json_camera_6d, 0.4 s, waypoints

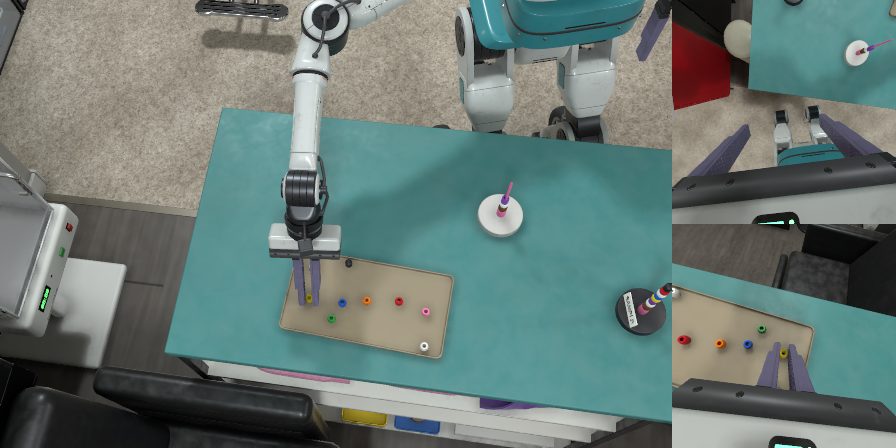R -53 144 1434, 2 80 60, -100 -3 8, 15. L 598 -307 1264, 6 38 92, -99 15 1, 128. Base. Camera 2194, -6 -38 -92
{"right": {"position": [-0.053, 0.144, 1.434], "rotation": [-0.079, 0.605, -0.793, -0.997, -0.030, 0.077], "gripper": 0.015}, "left": {"position": [0.598, -0.307, 1.264], "rotation": [0.136, 0.911, -0.390, -0.989, 0.150, 0.006], "gripper": 0.128}, "base": [0.000, 0.000, 0.000]}

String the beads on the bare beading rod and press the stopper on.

{"right": {"position": [-0.002, 0.090, 1.373], "rotation": [-0.010, 0.602, -0.798, -0.998, 0.045, 0.047], "gripper": 0.000}, "left": {"position": [0.597, -0.308, 1.264], "rotation": [0.136, 0.911, -0.390, -0.989, 0.150, 0.006], "gripper": 0.128}, "base": [0.000, 0.000, 0.000]}
